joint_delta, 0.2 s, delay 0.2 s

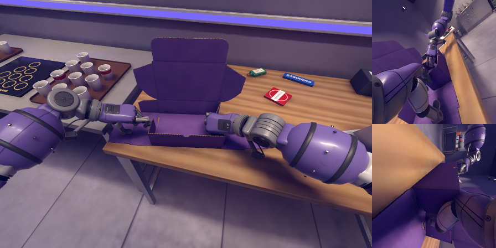R joints 73 49 -67 105 40 -25 -44, 577 -102 25, 79 -1 -61, 1 100 -1, 0, tips 16 37 122, 20 50 125, 5 47 125, -12 45 120. L joints 63 45 -33 86 104 -65 -76, 529 163 37, 19 -32 -93, -10 93 -34, 30, tips 16 -16 107, 16 -77 108, 6 -44 74, -10 -40 66. Torso joints 379. Base. Head 0 49. Camera 179 1 474, 65 0 -76, 0 -100 0

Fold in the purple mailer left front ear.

R454495519486440547503500t503527487i499483491m500491495r500498499 L544438462481476461495501t500500500i500499499m500500501r500500500 B500500500 E500500
